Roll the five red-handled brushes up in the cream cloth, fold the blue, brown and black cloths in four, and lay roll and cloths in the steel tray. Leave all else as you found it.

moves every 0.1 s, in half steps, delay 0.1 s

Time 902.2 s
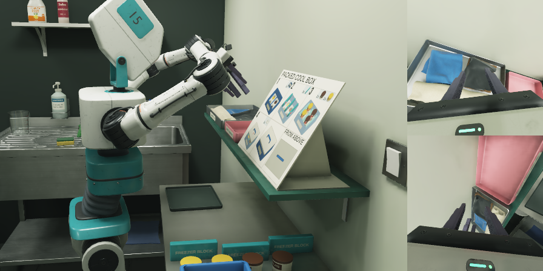C514 R537544628563561549431573498059e506523523 L548557682563578501545465418060e439530705

R520506528500498502496 L508500507476478503495
R519508531500498502500 L508500507476478503500
R520508528500500502496 L508500507477476505495
R521508530501500504500 L509500502477478505500
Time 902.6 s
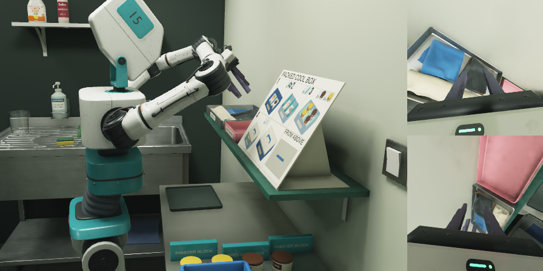C514 R542546635560562550429571497045e508525530 L550557684561579497561451438045e441530704

R521510532501498504500 L509500502476478503500
R521514534501498504500 L511502502476478503500
R524516538499500506496 L513504501478480503496
R529522543499500506500 L514508499480480504500
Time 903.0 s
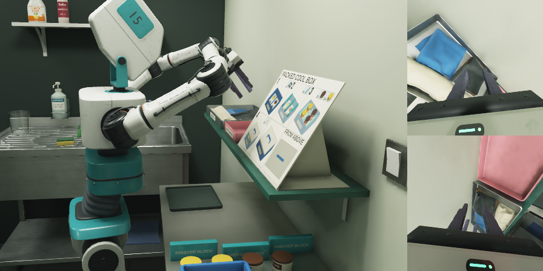C514 R546548641558564550427569497046e508526535 L551557684559580493570444456045e443531703

R531528549501498506500 L516510499480480504500
R533532550501498506500 L518514498480480502500
R533532550501500506496 L518514496478480503496
R528530547499500506500 L516512497478482503500
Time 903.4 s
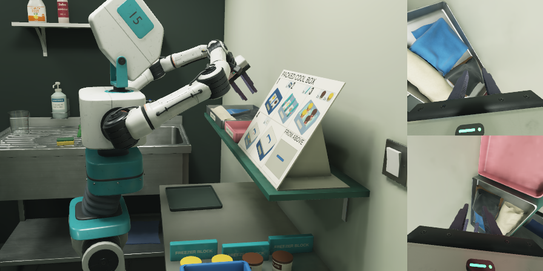C514 R553555653554568550423564496037e508531549 L555560684559580489578441479037e447532701

R525528542500498508500 L514510499480482502500
R521522534502498508500 L512510499480480504500
R517516525501500506500 L510508498480480504500
R509508514
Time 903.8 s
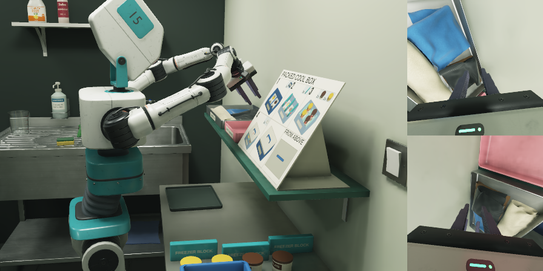C514 R558560661550571550420560495038e507535557 L558562683558580485580441497037e448534701

hold
L500500500500500500500
L500500500
R502502500500500500497 L502504500
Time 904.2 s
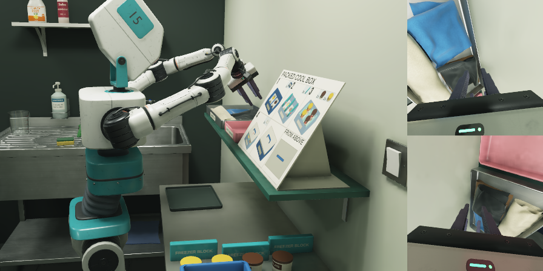C514 R559561663549571550419559495038e506535560 L559562683559580484581441504037e449534700

R512518499500498502500 L510516500498498502500
R523534501499496506496 L519532502499496504500e519502486
R531542502500496508500 L525542501499496506500
R527542502499494506500 L525538501499496506500
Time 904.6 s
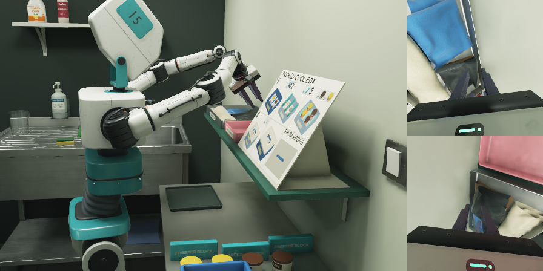C514 R561565663547572551418557494034e507538560 L561566683557581485582443506037e451535699

R519534502 L519532502501496504500
R513524501 L513524501
R509518502 L509518502
R506518501 L507516503
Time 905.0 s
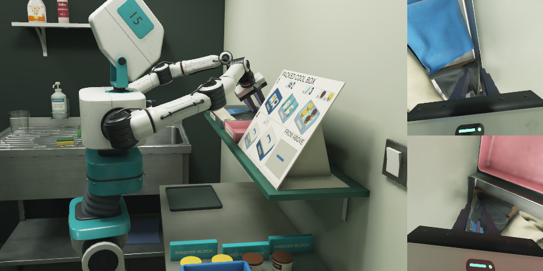C514 R566572663543574552417554492034e508542562 L565573684555582486584446508037e455537696

R506516501 L506514501
R506512501 L506512499
R504508501 L504510499
R504506499 L502508502
